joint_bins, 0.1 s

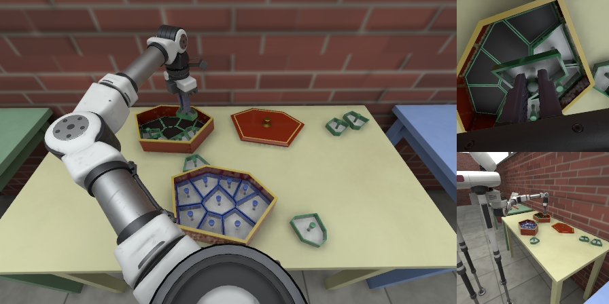R joints -50 96 86 72 86 97 23, 838 153 130, -1 0 -100, -71 -71 1, 14. Torso joints 616. Base. Head 0 50. Camera 247 0 583, 65 0 -76, 0 -100 0

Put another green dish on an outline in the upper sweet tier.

133 127 129 124 129 127 127 0 128 128 128 128 128 128
